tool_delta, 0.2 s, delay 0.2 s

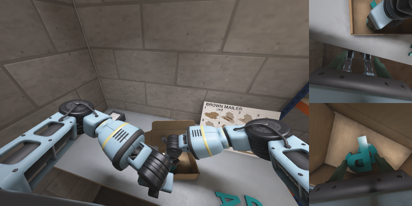R 82 634 277, -3 100 4, 79 0 62, 80. L 8 509 145, 3 99 11, 98 -1 -21, 78. Base. Camera 660, 0 58 81, 100 0 0

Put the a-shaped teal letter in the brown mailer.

R487514422502497492500 L501500499500500500500 B500500500
